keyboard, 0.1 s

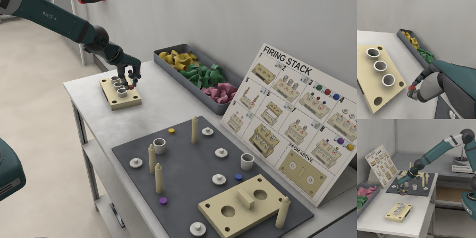R -167 589 1022, 1 100 0, 74 -1 67, 7, tips 15 30 125, 15 60 126, 6 44 65. Base. Camera 688, 0 59 81, 100 0 0

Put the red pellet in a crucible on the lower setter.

> a13 f1 w19 q3 x7
